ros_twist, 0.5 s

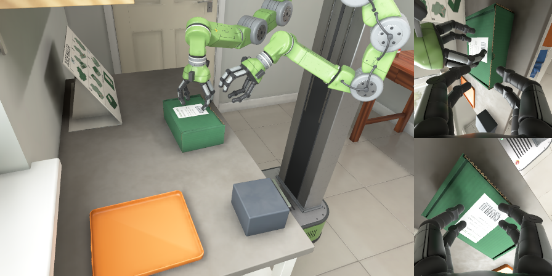R 522 39 964, 2 0 -100, -74 67 -1, 61, tips 18 -41 147, 18 36 147, -18 39 147, -18 -42 147. L 413 83 1012, 79 4 -62, -62 -4 -79, 46, tips 18 31 146, 18 -30 147, -18 -30 147, -18 30 147. Base. Camera 814 953 1506, -28 -75 -59, -94 33 3

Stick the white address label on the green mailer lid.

right_twist: {linear: {x: 0.043, y: -0.224, z: 0.087}, angular: {x: 0.02, y: -0.32, z: 0.00}}
right_gripper: {position: 0.060}
right_thumb: {thumb_x: 0.000, thumb_y: 0.016, thumb_z: 0.003}
right_index: {index_x: 0.000, index_y: -0.003, index_z: 0.000}
right_middle: {middle_x: 0.000, middle_y: -0.014, middle_z: 0.000}
right_ring: {ring_x: 0.000, ring_y: 0.028, ring_z: 0.003}
left_twist: {linear: {x: 0.017, y: 0.115, z: 0.068}, angular: {x: 0.01, y: 0.00, z: 0.43}}
left_gripper: {position: 0.061}
left_thumb: {thumb_x: 0.000, thumb_y: 0.003, thumb_z: 0.000}
left_index: {index_x: 0.000, index_y: -0.003, index_z: 0.000}
left_middle: {middle_x: 0.000, middle_y: -0.003, middle_z: 0.000}
left_ring: {ring_x: 0.000, ring_y: 0.002, ring_z: 0.000}
cmd_vel: {linear: {x: 0.000, y: 0.000}, angular: {z: 0.000}}
